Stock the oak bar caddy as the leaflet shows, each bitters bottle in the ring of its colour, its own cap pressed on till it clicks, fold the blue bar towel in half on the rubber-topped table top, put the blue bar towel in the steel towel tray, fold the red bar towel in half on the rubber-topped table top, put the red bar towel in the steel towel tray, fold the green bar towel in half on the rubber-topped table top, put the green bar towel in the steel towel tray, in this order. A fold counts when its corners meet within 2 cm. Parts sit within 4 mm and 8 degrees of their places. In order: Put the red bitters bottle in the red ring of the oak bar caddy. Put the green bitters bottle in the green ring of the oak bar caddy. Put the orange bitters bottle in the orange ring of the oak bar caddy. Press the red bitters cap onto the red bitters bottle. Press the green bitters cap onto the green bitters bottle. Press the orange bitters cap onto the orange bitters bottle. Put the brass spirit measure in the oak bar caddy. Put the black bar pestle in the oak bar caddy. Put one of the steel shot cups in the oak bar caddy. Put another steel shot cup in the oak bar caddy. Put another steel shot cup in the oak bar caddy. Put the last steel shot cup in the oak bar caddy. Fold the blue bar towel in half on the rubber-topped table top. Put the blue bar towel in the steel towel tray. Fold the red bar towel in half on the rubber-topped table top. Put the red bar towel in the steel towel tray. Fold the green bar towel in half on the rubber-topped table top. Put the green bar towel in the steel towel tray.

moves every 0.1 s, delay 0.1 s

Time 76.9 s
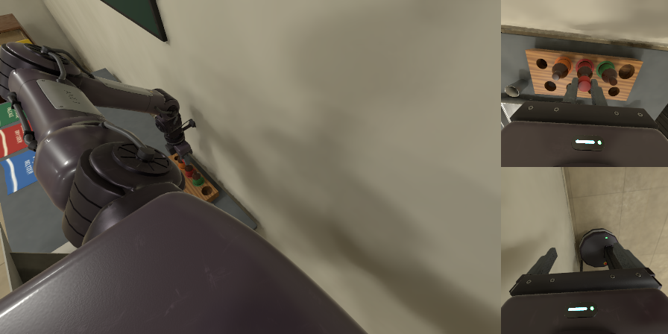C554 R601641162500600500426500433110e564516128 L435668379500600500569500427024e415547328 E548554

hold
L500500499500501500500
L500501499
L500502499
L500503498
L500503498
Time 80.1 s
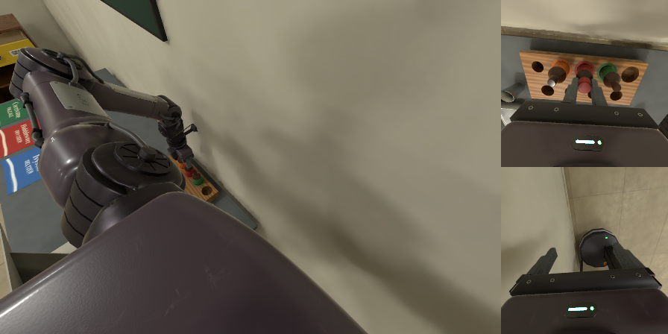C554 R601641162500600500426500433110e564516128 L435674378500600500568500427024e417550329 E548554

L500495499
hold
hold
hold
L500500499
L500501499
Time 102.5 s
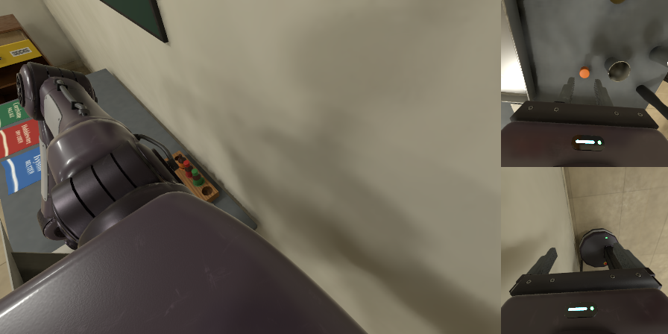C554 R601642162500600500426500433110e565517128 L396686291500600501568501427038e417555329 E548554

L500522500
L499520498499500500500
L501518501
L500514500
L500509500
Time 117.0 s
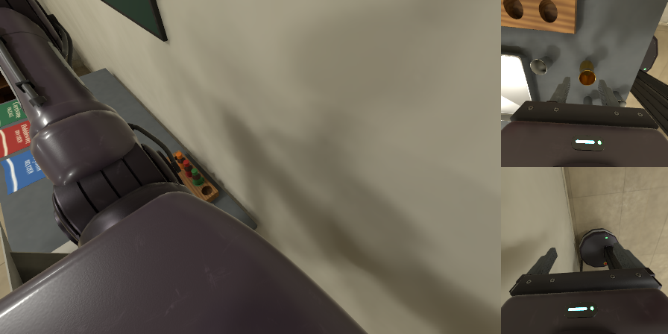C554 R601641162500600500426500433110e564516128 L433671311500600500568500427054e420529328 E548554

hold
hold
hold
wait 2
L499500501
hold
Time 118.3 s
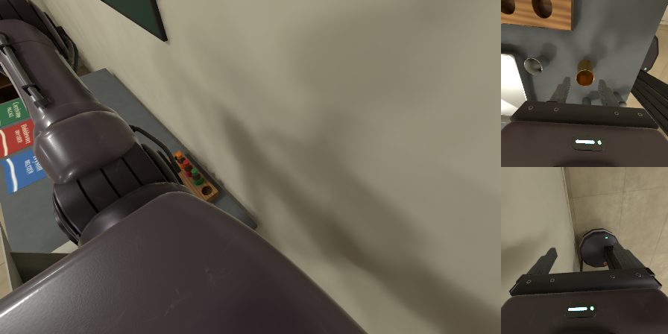C554 R601641162500600500426500433110e564516128 L433674310499600500568501427054e420532329 E548554

L500515499
L500518499500500499500
L500516499
L499513499
L499509500
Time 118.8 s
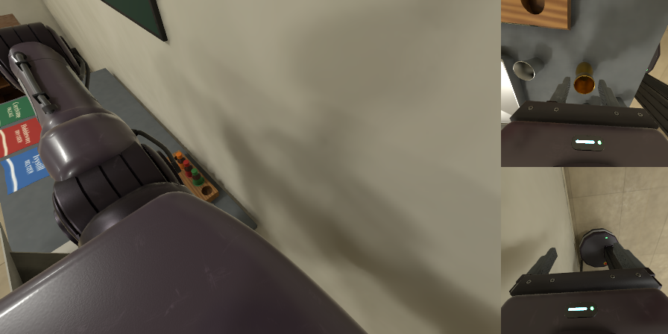C554 R601641162500600500426500433110e564516128 L433682309500600500568500427054e419541330 E548554

L500505500
hold
hold
L500500499500500500495
hold
hold
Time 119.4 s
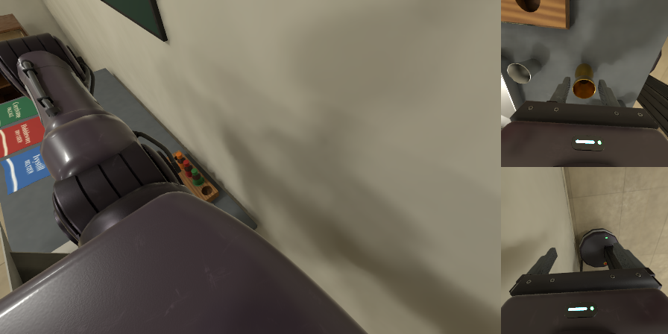C554 R601641162500600500426500433110e564516128 L433685309500600500568500427054e418544330 E548554

L499499500
hold
L500500500500500500495
L500500499
L500500499500500500495
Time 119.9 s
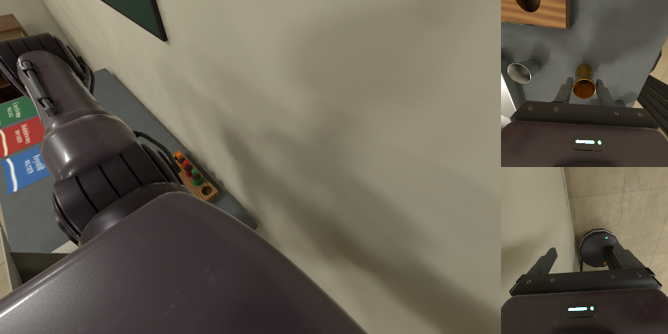C554 R601641162500600500426500433110e564516128 L433685309500600500568500427044e418544330 E548554

hold
L499500500500500500495
hold
hold
hold
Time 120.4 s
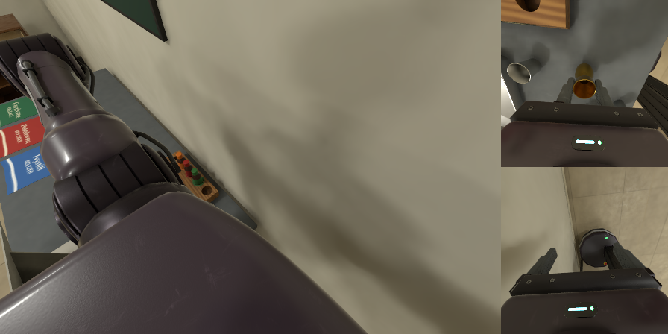C554 R601641162500600500426500433110e564516128 L433685309500600500568500427038e418544330 E548554

L500500500500500500505
hold
hold
L500497500
L500494500
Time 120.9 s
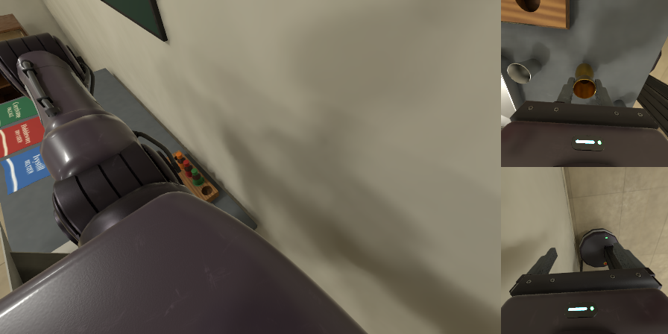C554 R601641162500600500426500433110e564516128 L433685309500600500568500427038e418544330 E548554

L500490500
L500486501
L502481504
L505478508
L509479515
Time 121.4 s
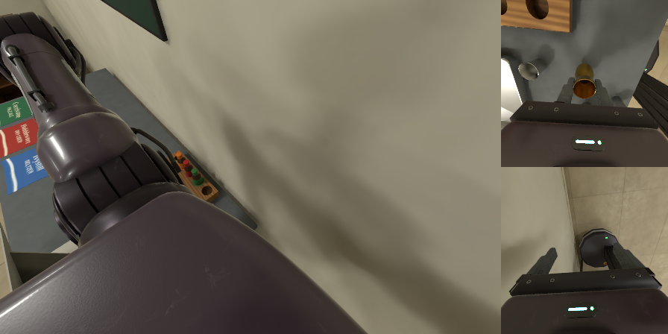C554 R601641162500600500426500433110e564516128 L434677311500600500568500427038e419537330 E548554

L513481523
L517484530
L519486533
L520489536
L519492537
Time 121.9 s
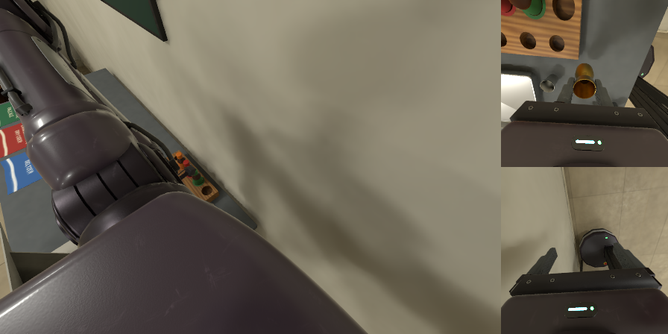C554 R601641162500600500426500433110e564516128 L443668326500600500568500427038e420527327 E548554

L517496538
L516499538501500500500
L515500536
L514499533
L512500528
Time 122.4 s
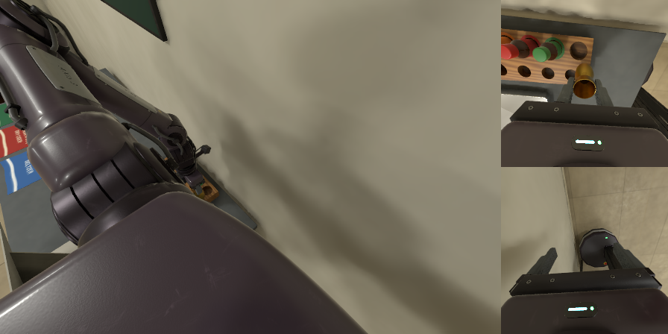C554 R601641162500600500426500433110e564516128 L452667347500600500568500427038e419532328 E548554

L509503522
L506508514
L503511507
L501509502
L499505500
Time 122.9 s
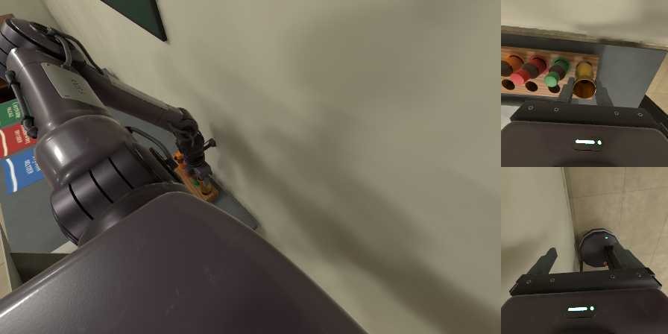C554 R601641162500600500426500433110e564516128 L456671356500600500568500427038e419540330 E548554

L499502499
hold
hold
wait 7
L499500499
L499502499
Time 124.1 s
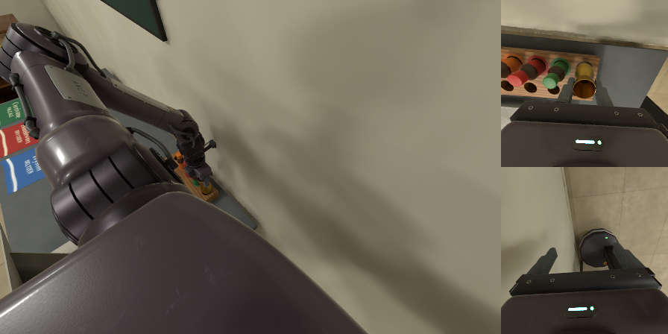C554 R601641162500600500426500433110e564516128 L456672356500600500568500427038e419542331 E548554

L499504499
L500505499
L500505499
L499504499
L499504499
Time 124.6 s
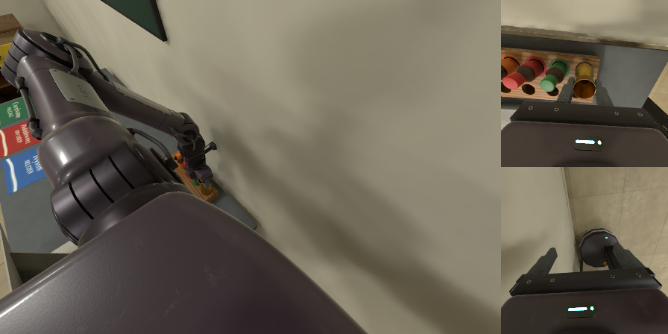C554 R601641162500600500426500433110e564516128 L456675356500600500568500427038e419544331 E548554

L500504499
L500504499
L500505499
L499505499
L499504499
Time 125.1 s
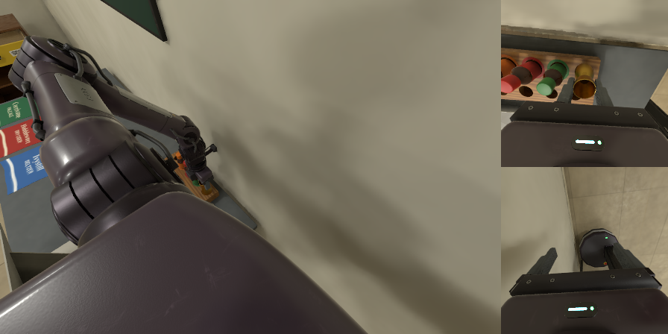C554 R601641162500600500426500433110e564516128 L456678356500600500568500427038e420546332 E548554

L500504499
L500505499
L499504499
L499503500
L500503500
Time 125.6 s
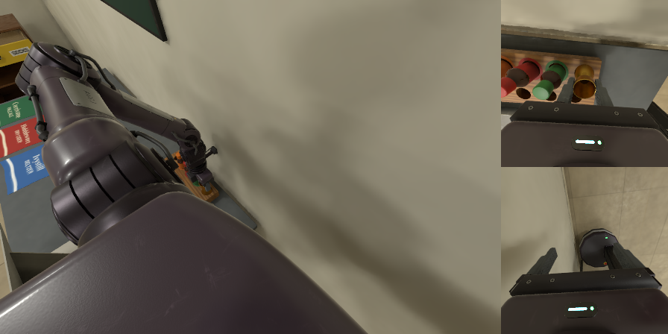C554 R601641162500600500426500433110e564516128 L456680356500600500568500427038e420549332 E548554

hold
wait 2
L499500499500500500510
L499499499499500500508
hold
hold
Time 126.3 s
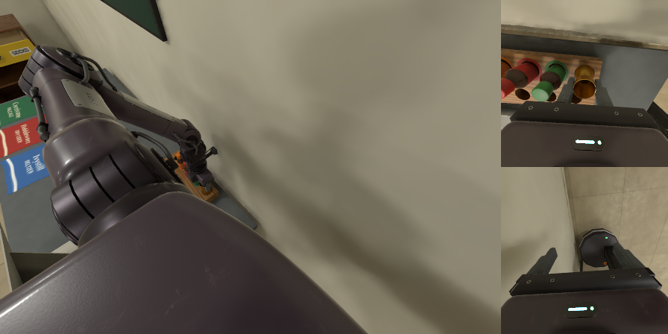C554 R601641162500600500426500433110e564516128 L456681356500600499568500427044e420550332 E548554

L500500499
hold
L500498499
L499496499
L499491499
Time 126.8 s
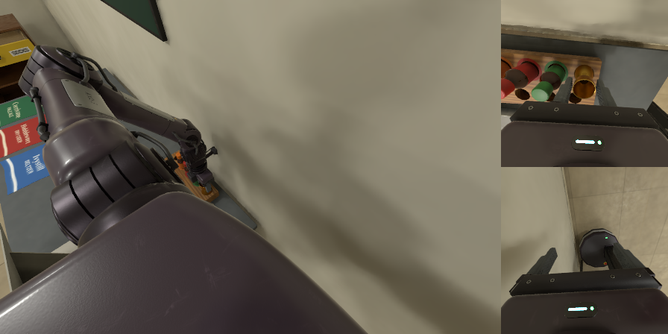C554 R601641162500600500426500433110e564516128 L456681356500600499568500427046e420550332 E548554

L500486499
L500482500
L500482499
L499485499
L499490499
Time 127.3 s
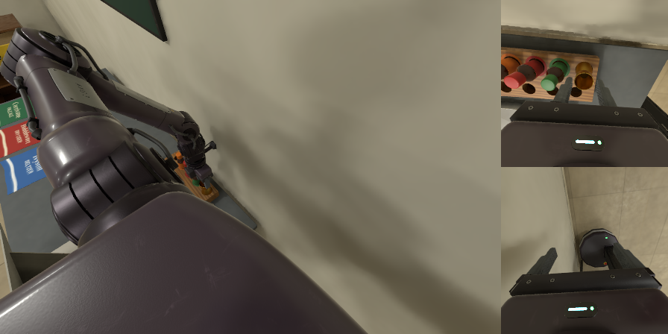C554 R601641162500600500426500433110e564516128 L456673356500600500568500427046e419544331 E548554

L499494499
hold
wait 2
L499499498
L498499495
L497498490
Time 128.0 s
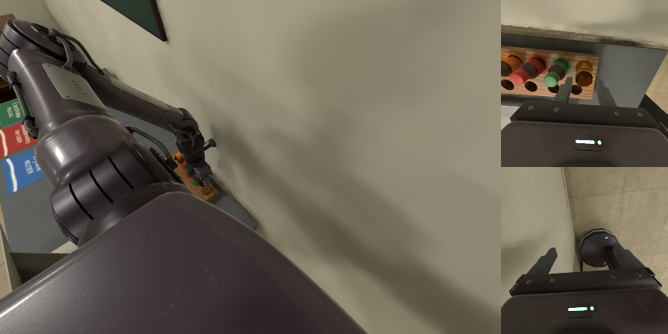C554 R601641162500600500426500433110e564516128 L456671355500600499568499427046e419541330 E548554

L496497486
L495496482
L494495478
L492494473
L490494469
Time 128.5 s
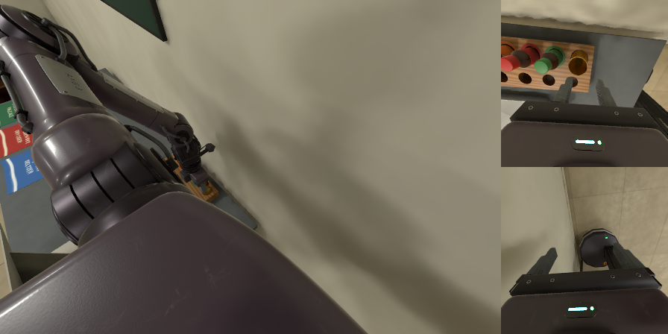C554 R601641162500600500426500433110e564516128 L454669347500600499568500427046e419535329 E548554

L489493465501500500500
L488493462501500500497
L486493460
L485494458
L484495458
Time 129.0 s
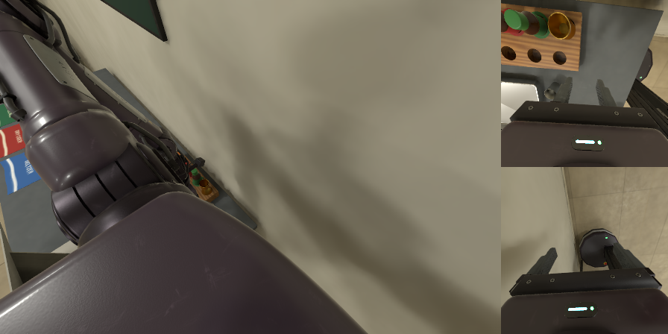C554 R601641162500600500426500433110e564516128 L448666328500600500568501427046e420526327 E548554

L484495459
L484495459
L484495459
L483495459
L483495459
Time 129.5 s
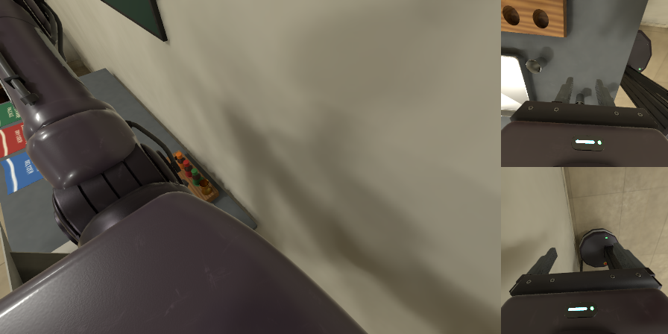C554 R601641162500600500426500433110e564516128 L439663306500600500568500427043e422522326 E548554

L483495459
L484496460
L484496460
L483496459
L483498460
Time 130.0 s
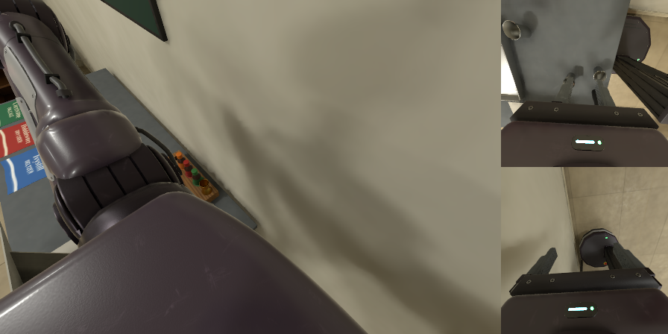C554 R601641162500600500426500433110e564516128 L430660283500600500568500427043e420531329 E548554

L484500462
L485501466
L486501470
L488502474
L490503478e492527488
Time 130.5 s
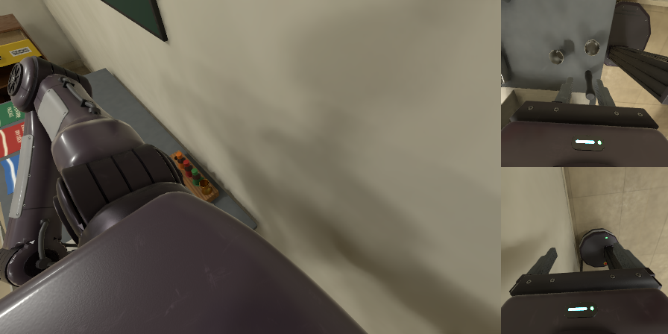C554 R601641162500600500426500433110e564516128 L422660263500600500568500427043e415555328 E548554

L492502482
L493502486
L496502492
L498501495
L499500498
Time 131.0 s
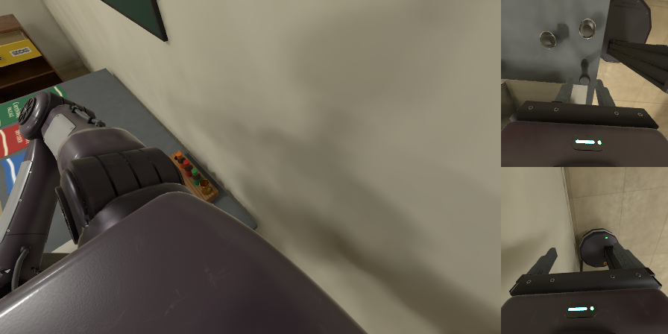C554 R601641162500600500426500433110e564516128 L418661254500600500568500427043e412566323 E548554

hold
hold
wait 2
L500501501
hold
L500500501
